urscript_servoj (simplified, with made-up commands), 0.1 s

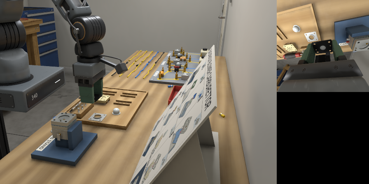R joints 22 22 115 1 42 -19, 436 -150 932, 0 1 -100, -6 -100 -1, 52. Torso joints 504. Base. Camera 707 -832 1221, -18 92 -36, 98 20 1
servoj([0.3828, 0.3876, 2.0143, 0.0102, 0.7404, -0.3273])
rq_move(115)
set_torso([0.504])
set_base([0.000, 0.000, 0.0000])

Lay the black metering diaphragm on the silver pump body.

servoj([0.5318, 0.3951, 1.9637, -0.0008, 0.7837, -0.4687])
rq_move(118)
set_base([0.000, 0.000, 0.0002])
